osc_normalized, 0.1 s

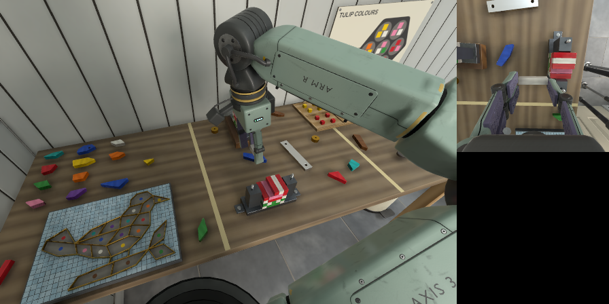R 555 -188 141, 1 -16 -99, -100 -1 -1, 49. Base. Camera 233 -25 485, 67 -21 -71, -30 -95 0

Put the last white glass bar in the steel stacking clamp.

[-0.120, -0.012, -0.014, -0.002, -0.007, -0.020, 0.28, 0.000, 0.000, 0.000]
